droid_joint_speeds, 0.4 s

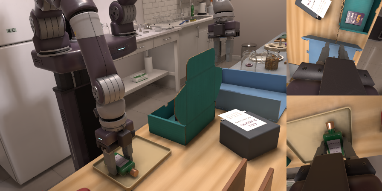R joints 13 55 23 77 0 25 -12, 488 -289 868, -1 0 -100, -2 -100 0, 50. L joints 2 43 7 78 17 45 -104, 578 161 1064, 13 -21 -97, -99 -1 -13, 30. Torso joints 812. Base. Camera 905 -606 1283, -64 67 -39, 75 66 -9

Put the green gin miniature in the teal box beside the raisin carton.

[-0.01, -0.33, -0.02, 0.21, 0.00, 0.14, 0.01, 0.50, 0.00, -0.01, 0.00, 0.01, 0.00, 0.00, 0.00, 0.68, 0.000, 0.000, 0.000, 0.000]
